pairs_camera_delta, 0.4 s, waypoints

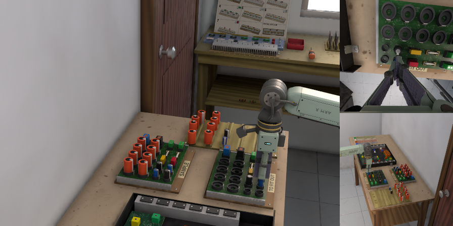R 263 173 1376, -4 90 43, 15 -42 90, 0. Base. Camera 809, 3 -90 -43

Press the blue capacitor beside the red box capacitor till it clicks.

position x=-1 y=+20 z=+10 rotation rx=+0.2 ry=+0.3 rz=-0.7 grip=+1
